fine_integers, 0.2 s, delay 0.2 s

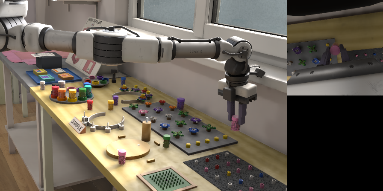R 896 -301 91, 16 4 -99, 30 -95 1, 29. Base. Camera 256 -1178 488, 33 89 -31, 94 -33 5
89592,-30086,9061,-30831,-4707,-2599,2908,0,0,0

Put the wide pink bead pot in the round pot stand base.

84293,-22299,10878,-30778,-4703,-2579,2408,-3,-1,1
